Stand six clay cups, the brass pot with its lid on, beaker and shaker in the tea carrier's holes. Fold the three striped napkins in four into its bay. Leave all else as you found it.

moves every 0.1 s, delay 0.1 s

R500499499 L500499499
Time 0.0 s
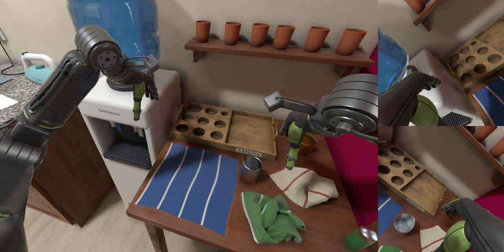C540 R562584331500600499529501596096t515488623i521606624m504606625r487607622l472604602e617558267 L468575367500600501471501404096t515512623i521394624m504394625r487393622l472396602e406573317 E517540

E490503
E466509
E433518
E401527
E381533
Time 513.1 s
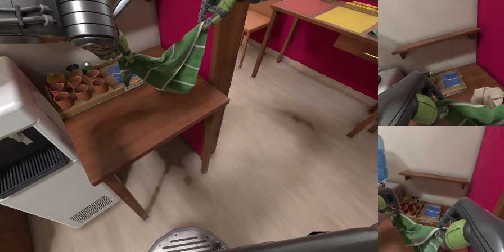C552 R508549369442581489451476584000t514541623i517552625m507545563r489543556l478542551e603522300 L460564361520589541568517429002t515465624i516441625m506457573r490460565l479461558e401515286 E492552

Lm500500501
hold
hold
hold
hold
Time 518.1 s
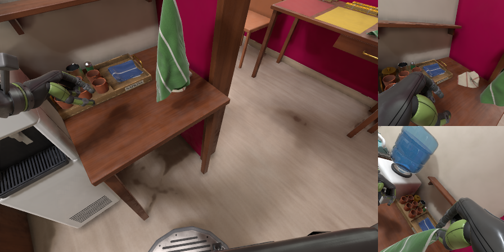C552 R489529367472595515414469540000t514541623i517552625m507545563r489543556l478542551e582510307 L433584344563572528531509405016t515475624i515431625m506456574r490460566l479461560e367544244 E492552

hold
hold
hold
hold
hold
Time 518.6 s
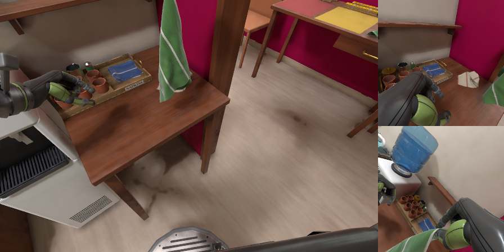C552 R489529367472595515414469540000t514541623i517552625m507545563r489543556l478542551e582510307 L433584344563572528531509405016t515475624i515431625m506456574r490460566l479461560e367544244 E492552

hold
hold
hold
hold
hold
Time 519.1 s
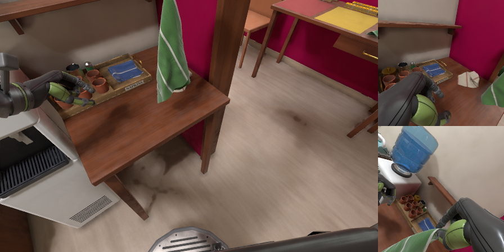C552 R489529367472595515414469540000t514541623i517552625m507545563r489543556l478542551e582510307 L433584344563572528531509405016t515475624i515431625m506456574r490460566l479461560e367544244 E492552

hold
hold
hold
hold
hold
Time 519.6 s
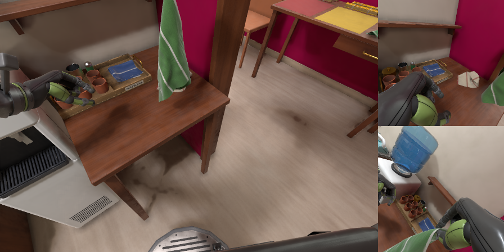C552 R489529367472595515414469540000t514541623i517552625m507545563r489543556l478542551e582510307 L433584344563572528531509405016t515475624i515431625m506456574r490460566l479461560e367544244 E492552

hold
hold
hold
hold
hold
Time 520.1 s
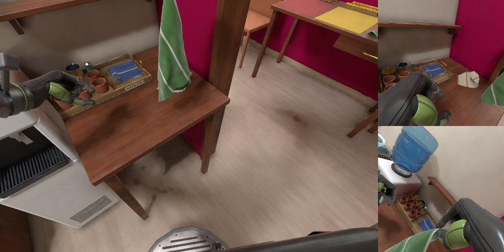C552 R489529367472595515414469540000t514541623i517552625m507545563r489543556l478542551e582510307 L433584344563572528531509405016t515475624i515431625m506456574r490460566l479461560e367544244 E492552

hold
hold
hold
hold
R501499498501498499500 L501498499500500499500
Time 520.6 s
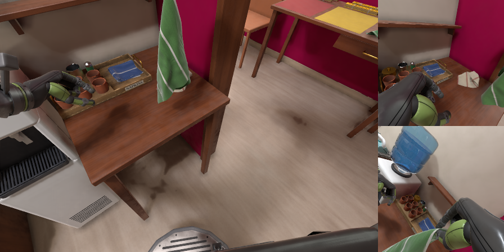C552 R489529367472595515414469540000t514541623i517552625m507545563r489543556l478542551e582510307 L433584344563572528531509405016t515475624i515431625m506456574r490460566l479461560e367544244 E492552

R501500498502496498500 Lt501499500i500499500
R500500498503494497500 L502499500500500499500t501500500i499500500
R500499498505491495500 L502499500500499498500t500499500i500499500
R500499498506489494500 L502498500500499497500t500494499i500505499m500500499r500500499l500500499
R500500497506487493500 L502498500501499496500t500499500i500502500m501500500r499500500l500501500
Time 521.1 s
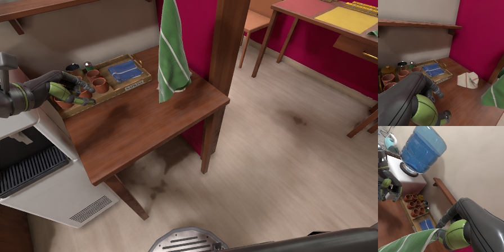C552 R488529367477596518407473526000t514541623i517552625m507545563r489543556l478542551e579511309 L433583344566570528532507406014t515473624i515432625m506456574r490460566l479461559e367544244 E492552

R500500497507486493500 L503499501501499496500t500494499i500506499m500500499r500500499l500500499
R500500497507486493500 L503499500500500497500t500502501i500499501m500500501r500500501l500500501
R500500497507486493500 L503498500500500497500
R500499497507486493500 L502498500500499496500i500498501
R500500497507487494500e490499502 L502498501501499496500t500501500
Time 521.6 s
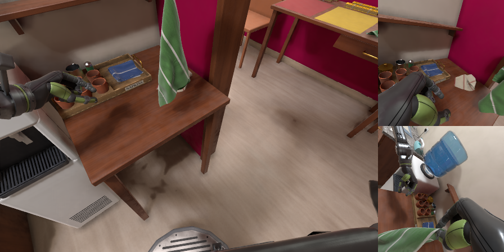C552 R488529366484595525401484498000t513541623i517552625m507545563r489543556l478542551e573513312 L434583345570565529534505406013t515473625i515433626m506457574r490460567l478461560e367545244 E492552

R500500497507486494500 L503498501501499496500
R501500497507485496500 L503498500500499496500
R501501497506485497500 L503499500500499496500
R502500497505485499500 L504499501500499496500
R502500497505484499500t503508497 L504498501501499496500
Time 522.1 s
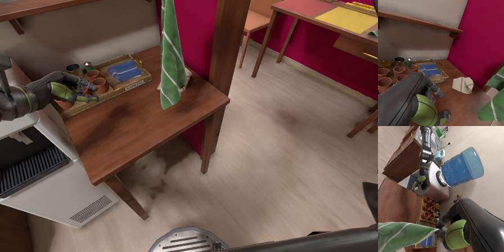C552 R488530365482593532405492470000t513541623i517552624m507545563r489543556l478542551e570514314 L435583346574559531536503407013t515473625i515433626m506457575r490460567l478461560e367546244 E492552

R502501497505484500500 L503498501501498496500
R501501497505484500500 L503499501500498496500
R501500497505484500500i502490496e491502503 L504499501500499496500
R501500497505484500500 L504498501501499496500
R501500497505486499500 L503498501501499496500
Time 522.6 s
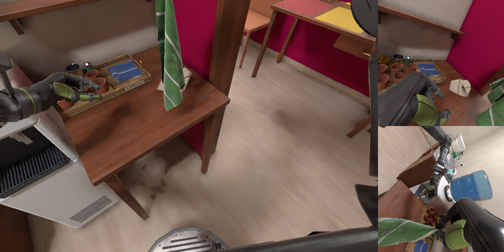C552 R487531364472590534418497442000t513541623i517552624m507545563r489543556l478542551e566517316 L437582347578553533538501408013t515473625i515433626m506457575r490460567l478461560e367548245 E492552

R501501498504488499500 L503499501500499497500
R502500498503491500500 L502498500500499498500
R502500498502494500500 L502498500500499498500
hold
hold
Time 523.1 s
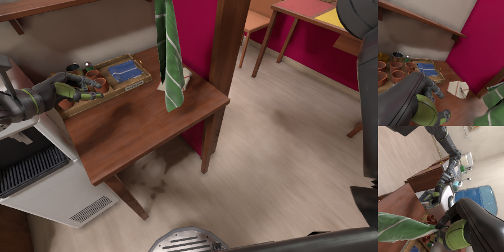C552 R487531364468588534428500431000t513541623i517551624m507545563r489543556l478542551e563518317 L437582347580550534540499408013t515473625i515433626m506457575r490460567l478461560e367548245 E492552

hold
hold
hold
hold
hold
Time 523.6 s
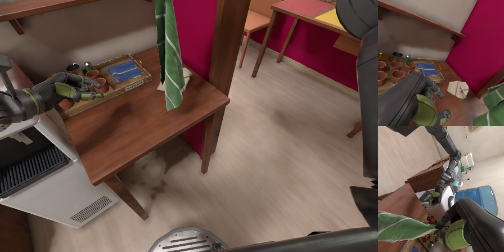C552 R487531364468588534428500431000t513541623i517551624m507545563r489543556l478542551e563518317 L437582347580550534540499408013t515473625i515433626m506457575r490460567l478461560e368548245 E492552

hold
hold
hold
hold
hold
